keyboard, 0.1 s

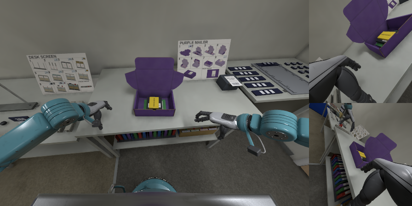R 249 446 222, -10 99 9, -70 -14 70, 96, tips 15 -16 121, 21 106 124, 4 110 123. L -248 444 281, 1 100 3, -9 3 -100, 96, tips 15 11 123, 21 -102 125, 4 -104 126. Base. Head 0 50. Camera 559, 0 77 64, 100 0 0

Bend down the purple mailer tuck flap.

R> a6 r7 w6 e1 x1 L> d3 r5 w4 k1 q2 l4
